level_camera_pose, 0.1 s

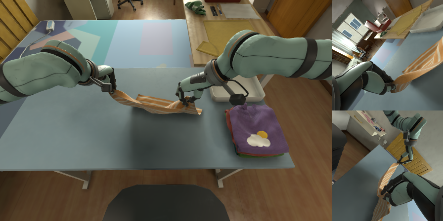R 65 359 266, 0 100 0, -97 0 24, 0, tips 9 38 102, 19 41 103, 3 48 106. L -179 371 332, 0 100 0, -16 0 -99, 0, tips 14 -33 105, 18 -42 106, 4 -35 103. Base. Head 0 50. Camera 1371, 0 83 55, 100 0 0
R516590316500600500403500524000t500500500i500500500m500500500 L455593333500600500484500401000t500500500i500500500m500500500 B500500500 E500500

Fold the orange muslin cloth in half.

R515585316500600500402500520000t507521489i497487493m501489495 L454588330500600500487500401000t503471485i497522488m500506496 E500499
